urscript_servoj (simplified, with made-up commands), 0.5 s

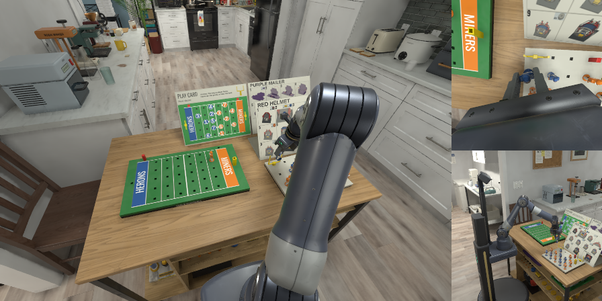R joints 33 39 79 17 53 -65, 533 -246 159, 28 9 -96, 40 -92 3, 29. Torso joints 476. Base. Head -14 44. Camera 21 132 726, 70 -18 -69, -25 -97 0
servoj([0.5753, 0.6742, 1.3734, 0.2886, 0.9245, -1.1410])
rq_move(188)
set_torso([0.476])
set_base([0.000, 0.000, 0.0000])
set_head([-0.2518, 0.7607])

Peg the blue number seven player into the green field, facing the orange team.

servoj([0.3081, 0.6184, 1.4659, 0.2898, 0.9520, -1.2552])
rq_move(255)
set_base([0.000, 0.000, 0.0001])
